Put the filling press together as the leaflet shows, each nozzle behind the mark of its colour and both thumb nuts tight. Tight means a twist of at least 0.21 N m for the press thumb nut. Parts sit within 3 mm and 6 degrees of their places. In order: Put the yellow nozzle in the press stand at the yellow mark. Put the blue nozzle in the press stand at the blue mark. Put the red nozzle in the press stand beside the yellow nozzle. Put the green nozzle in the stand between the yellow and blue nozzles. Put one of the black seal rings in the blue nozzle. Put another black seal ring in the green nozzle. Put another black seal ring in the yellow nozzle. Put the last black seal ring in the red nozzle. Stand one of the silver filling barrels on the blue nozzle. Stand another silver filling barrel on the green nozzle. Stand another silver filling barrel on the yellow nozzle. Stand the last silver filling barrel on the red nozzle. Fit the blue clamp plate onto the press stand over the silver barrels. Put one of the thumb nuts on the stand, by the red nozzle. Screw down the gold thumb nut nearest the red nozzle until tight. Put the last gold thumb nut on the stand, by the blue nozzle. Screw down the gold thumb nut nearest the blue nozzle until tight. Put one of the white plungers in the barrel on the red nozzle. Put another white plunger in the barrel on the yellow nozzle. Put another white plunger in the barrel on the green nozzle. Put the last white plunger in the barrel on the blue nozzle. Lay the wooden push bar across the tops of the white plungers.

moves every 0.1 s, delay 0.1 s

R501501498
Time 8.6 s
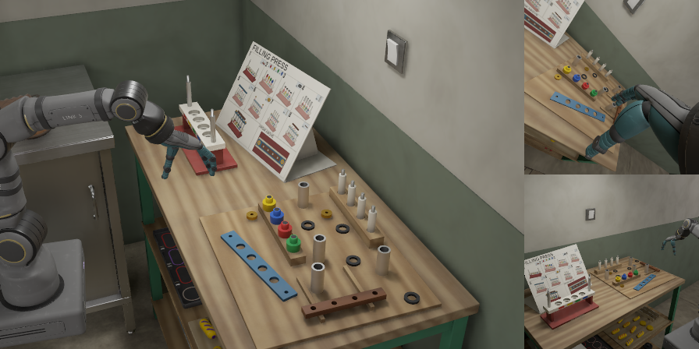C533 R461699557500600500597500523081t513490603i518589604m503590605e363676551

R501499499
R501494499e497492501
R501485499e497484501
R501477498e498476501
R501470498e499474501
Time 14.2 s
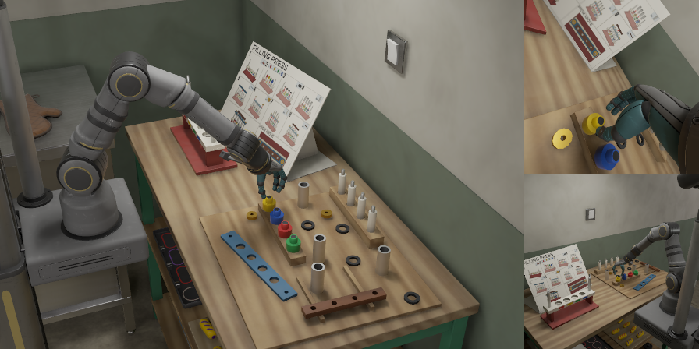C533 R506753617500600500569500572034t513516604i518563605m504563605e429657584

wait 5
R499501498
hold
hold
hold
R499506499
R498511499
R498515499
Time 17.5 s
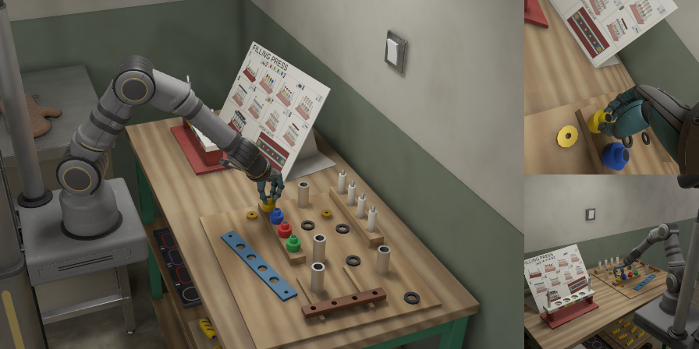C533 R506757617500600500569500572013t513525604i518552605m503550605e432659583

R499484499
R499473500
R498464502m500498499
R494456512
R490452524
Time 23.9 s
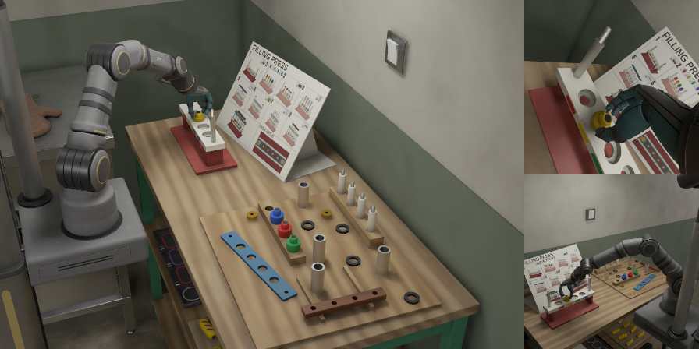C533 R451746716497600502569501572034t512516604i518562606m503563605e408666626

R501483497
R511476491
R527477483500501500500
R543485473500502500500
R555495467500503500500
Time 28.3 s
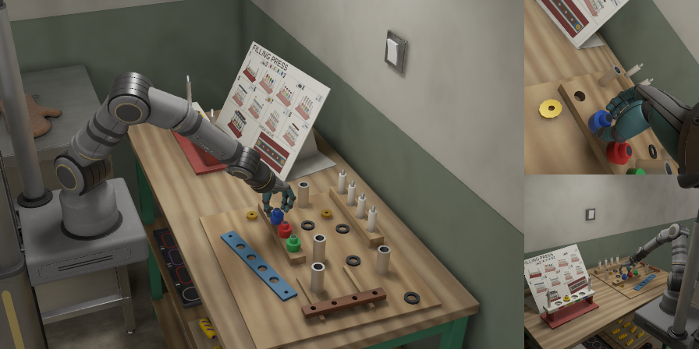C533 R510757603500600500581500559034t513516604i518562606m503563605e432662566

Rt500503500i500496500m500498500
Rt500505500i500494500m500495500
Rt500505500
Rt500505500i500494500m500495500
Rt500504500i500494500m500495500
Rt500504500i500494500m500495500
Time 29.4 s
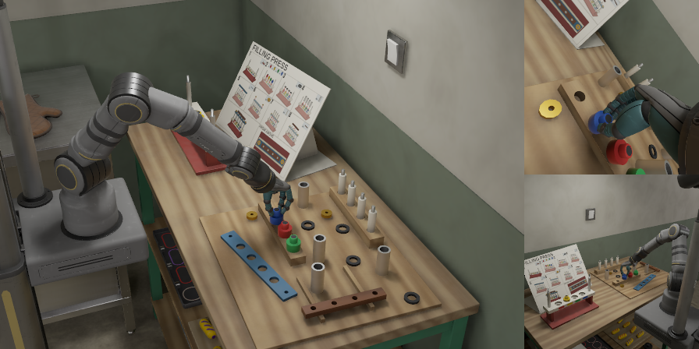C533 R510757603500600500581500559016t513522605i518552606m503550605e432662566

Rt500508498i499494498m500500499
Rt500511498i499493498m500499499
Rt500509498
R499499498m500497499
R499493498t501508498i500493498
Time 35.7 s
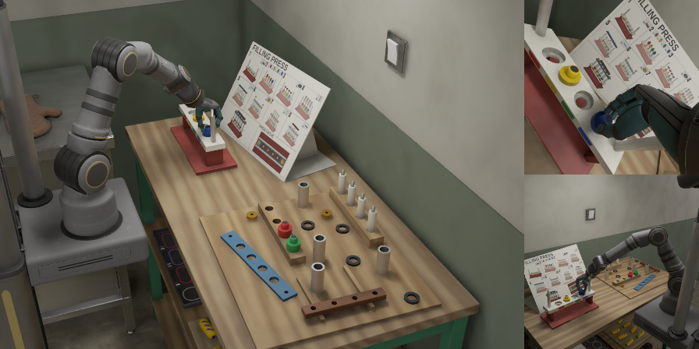C533 R461746693498600501581501559021t513520605i518554606m504553605e416658610

Rt500497500i500507499
hold
hold
hold
R500494498
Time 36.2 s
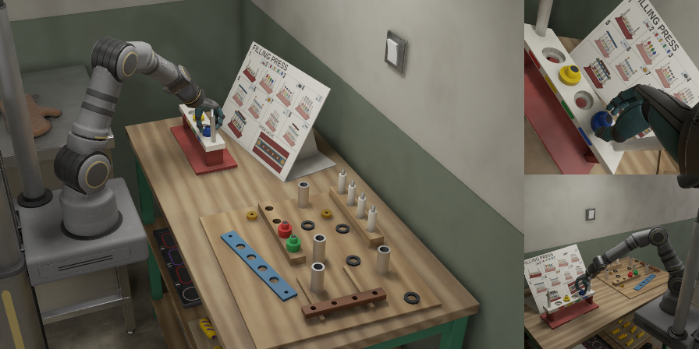C533 R461746693498600501581501559034t513516605i518562605m504563605e416658610

R500483498
R501468496
R501455494
R505446487
R509442479500499500500
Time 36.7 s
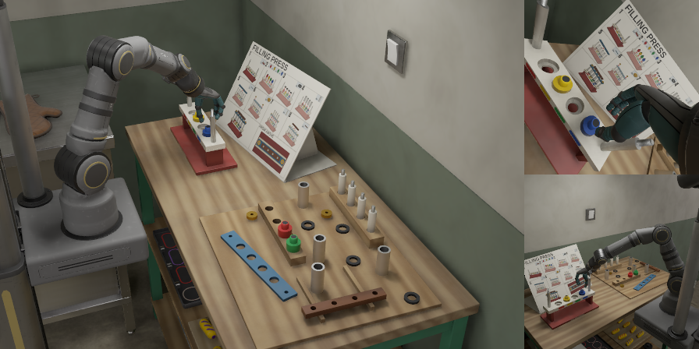C533 R461732692498600501581501559034t513516605i518562605m504563605e414654605

R515446468
R521456457500498500500
R526470448
R529482441499498500500
R530493438
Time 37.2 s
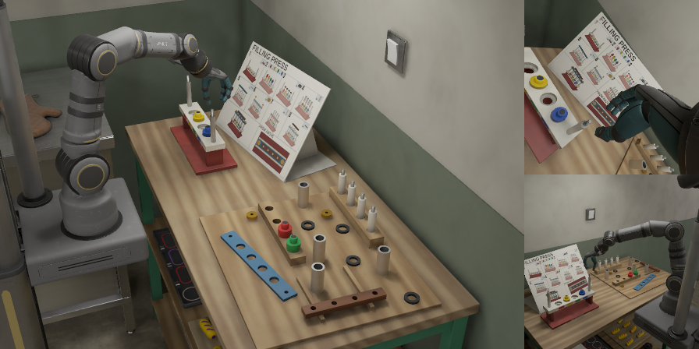C533 R471715675499600501580500561034t513516605i518562605m504563605e406650592

R531501437
R531507438500499500500
R531511438500498499500
R531514438
R530517438
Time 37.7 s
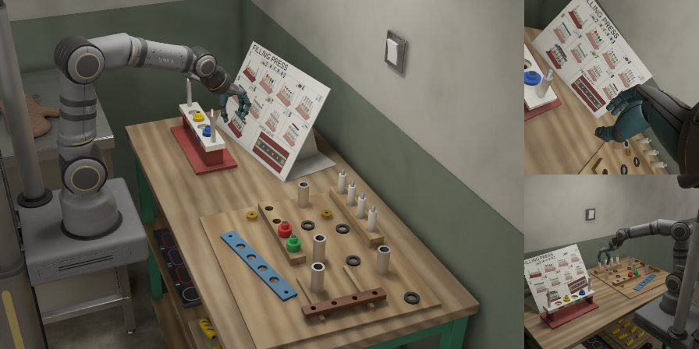C533 R484717649499600501578500562034t513516605i518562605m504563605e402649587

R530520438499499500500
R530523439499498500500
R530524440
R529527441
R528528442500499499500
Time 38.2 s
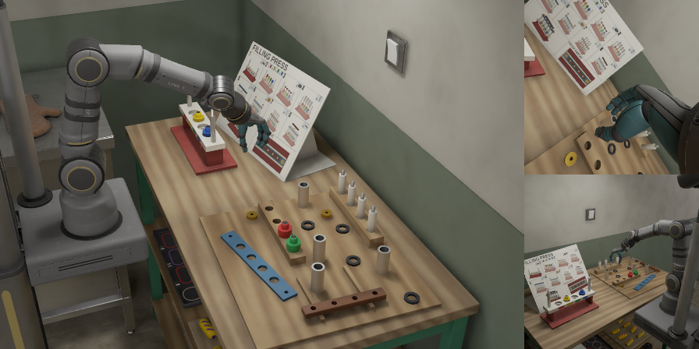C533 R497726624499600500577501564034t513516605i518562605m504563605e409649585

R528530442500499499500
R528531443500498499500
R528532444
R527532446
R525533449500499500500
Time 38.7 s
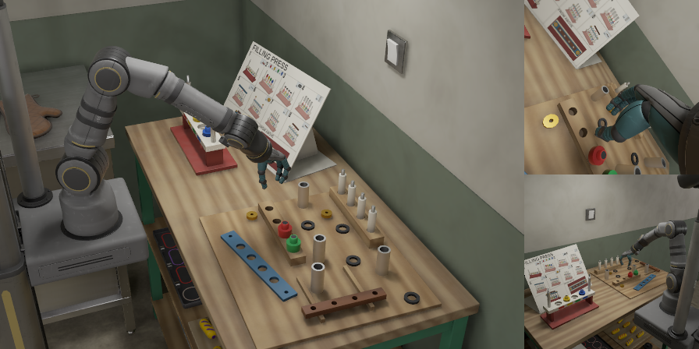C533 R509739601500600500576500565034t513516605i518562605m504563605e424654580

R520534458
R514534471
R507528483
R503517492500500499500
hold
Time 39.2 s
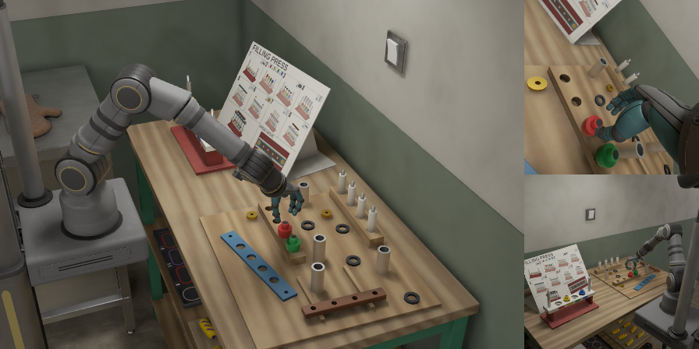C533 R515752589499600500575500566034t513516605i518562605m504563605e434661575

hold
R499501499
hold
R499502499
R499506499
R499511499
R499514499
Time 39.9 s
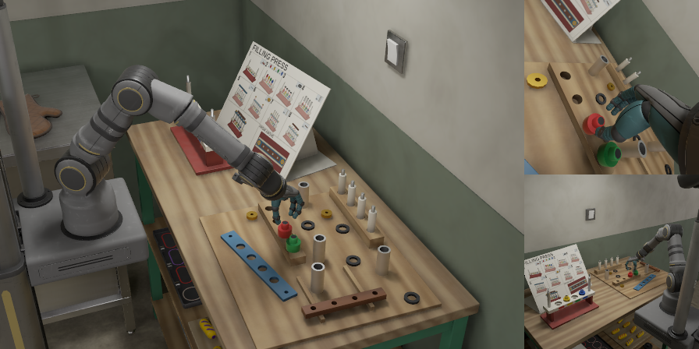C533 R515753589500600500575500566034t513516605i518562605m504563605e435661574

R499515499
R500511498
hold
hold
hold
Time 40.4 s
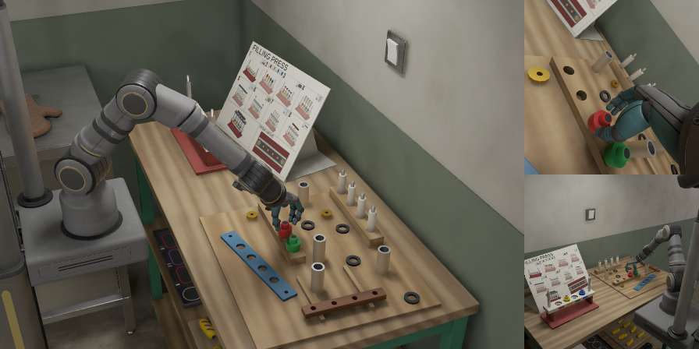C533 R515757589500600500575500566034t513516605i518562605m504563605e436663573

hold
hold
R499501499
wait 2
R500501499t500507500i500496500m500495500
hold
Rt500507500i500496500m500495500
R499501499t500506500i500496500m500495500
Rt500505500i500496500m500495500
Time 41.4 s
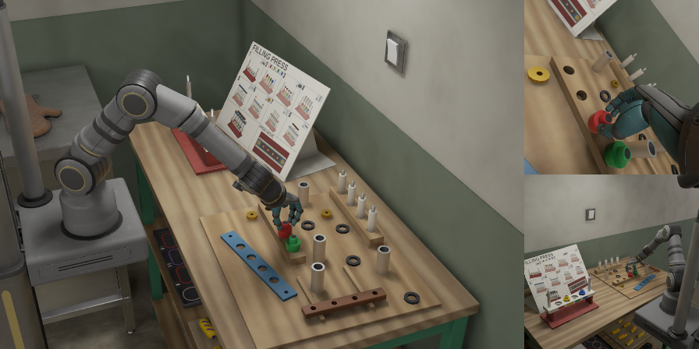C533 R515757589500600500575500566023t513523605i518558605m504558605e436663574

Rt500506500i500496500m500495500
Rt500506499i500496500m500495499
Rt500501499i500499500m500494500
Rt500504499i500499500m500499500
Rt500509498i500496499m500499499
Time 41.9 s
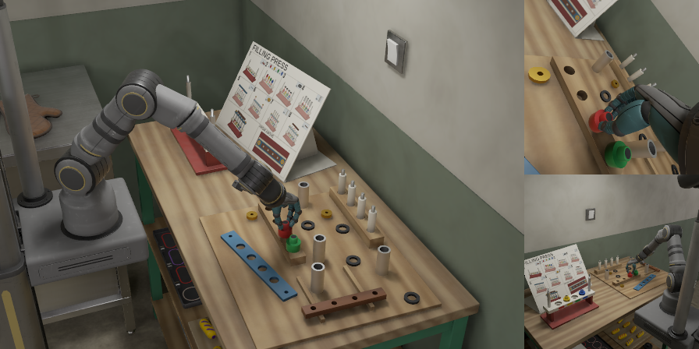C533 R515757589500600500575500566015t513525605i518555605m503552606e436663574

Rt500512497i500495499
Rt500510497m500498498
R500497499m500496498
R500490499i499494498m500496499
R500480499t501509497
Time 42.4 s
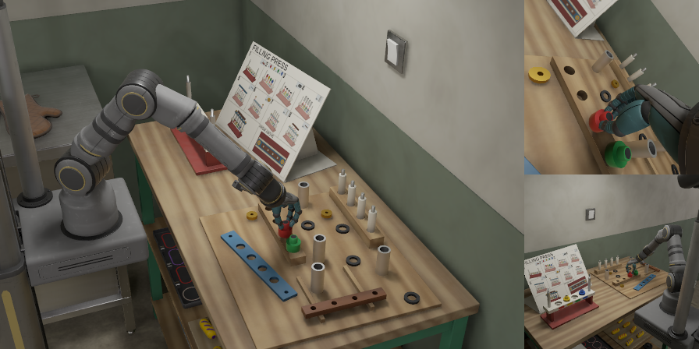C533 R515757589500600500575500566013t513528605i518555606m503553605e436662574

R499471499t501510497
R497463505
R493455515500499500500
R489455529500498500500
R484460542
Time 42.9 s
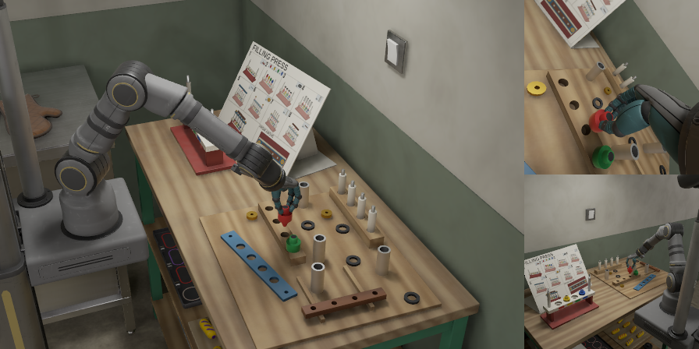C533 R514742593500600500575500566013t513527605i517555605m503552605e428656578

R480470552500498500500t501511497i500493498
R478478558500498500500t501512497
R477485561500497500500
R477489562m501496498
R476490562500498501500
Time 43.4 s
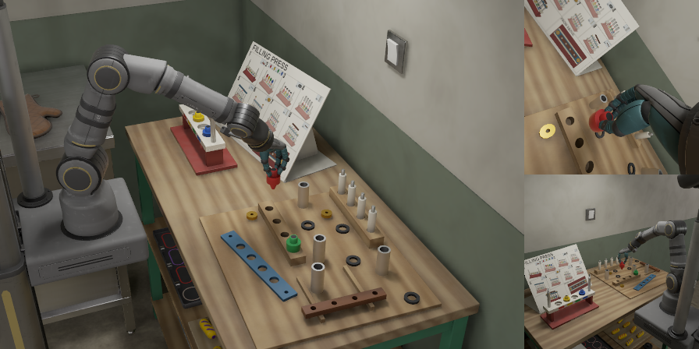C533 R506731616500600500573500569013t513528605i518554605m503552605e417652585

R476491562501498501500
R476491561501497500500
R477491562
R476491561501498500500
R476491562501498500500
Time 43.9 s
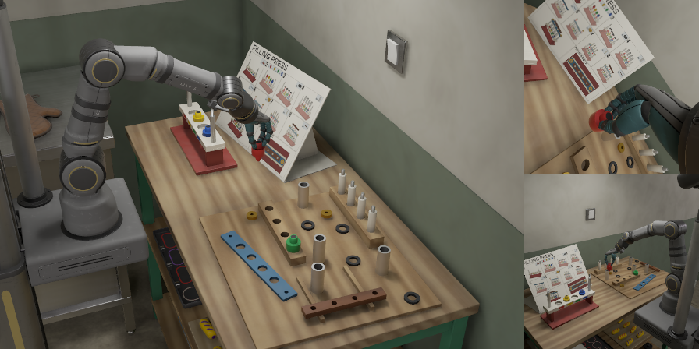C533 R496727643500600500571500571013t513528605i518554605m504552605e414651590

R474492561500498500500
R474493561500498500500
R473494560500498500500
R472495560501498500500
R471496560501498500500
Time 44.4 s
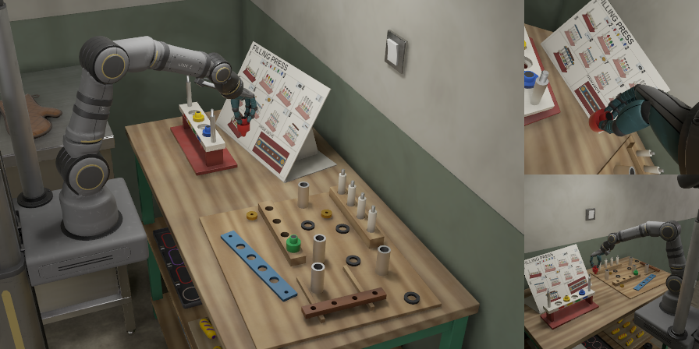C533 R485724670500600499568501573013t513528605i518554605m504552605e415653597

R470497559501498500500
R468499558501498500500
R466501557501498499500
R464504556501498499500
R462507554501497499500
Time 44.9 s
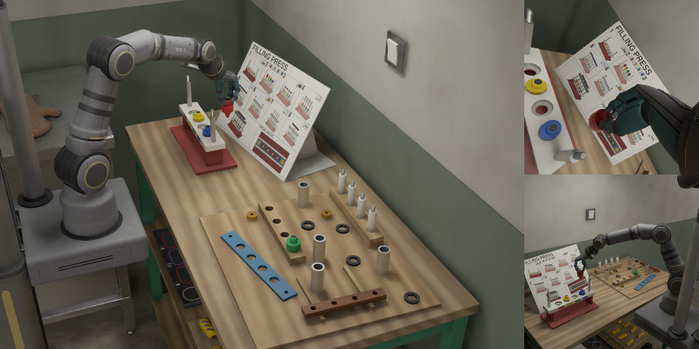C533 R472723696500600500566500575013t513528605i518554605m504552605e415657610

R459510552
R457513550500498500500
R457515547501498500500
R459518544501498500500
R466521535501498500500
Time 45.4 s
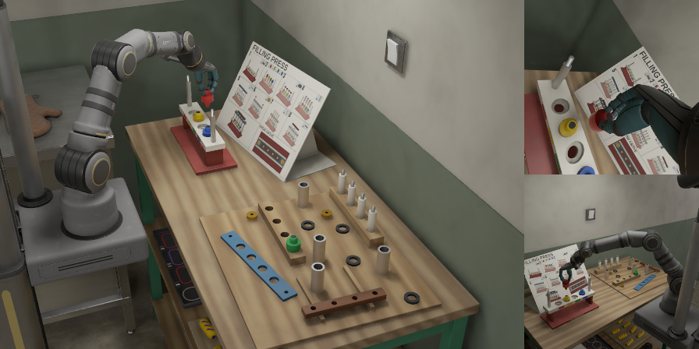C533 R455728719500600500564500577013t513528605i518554605m504552605e412665624

R475525524
R485523513
R493515504
hold
R499502498
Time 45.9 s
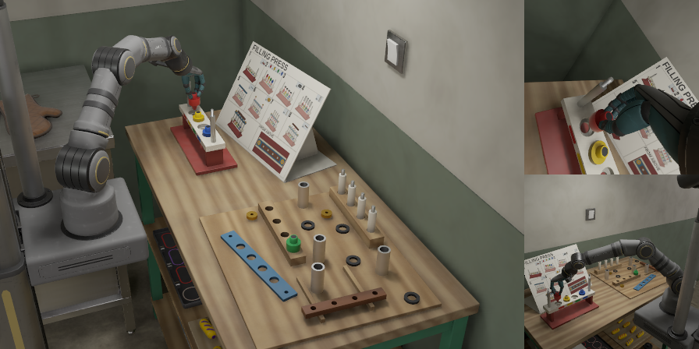C533 R447736728500600500563500578013t513528605i518554605m504552605e410670630

hold
hold
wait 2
R499499497
R499499496
hold
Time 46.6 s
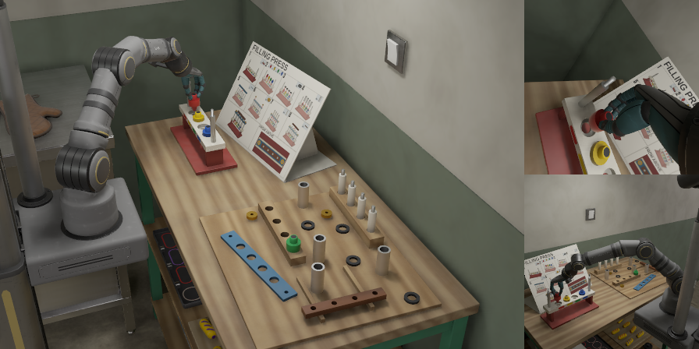C533 R447736728500600501563500578013t513528605i518554605m504552605e410670630

hold
hold
R499508497
R498515496
R498519496501500500500
R498516497
